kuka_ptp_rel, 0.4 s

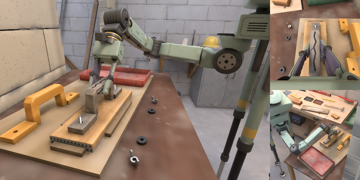R joints 8 90 -68 101 -79 73 -9, 560 469 994, -15 61 -77, 97 23 0, 27. Torso joints 618. Base. Camera 266 811 1169, 42 -82 -38, -88 -47 2

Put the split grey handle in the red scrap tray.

PTP_REL {A1 -0.83, A2 2.31, A3 2.06, A4 -1.95, A5 2.13, A6 1.74, A7 0.08}
GRIP(1.2)
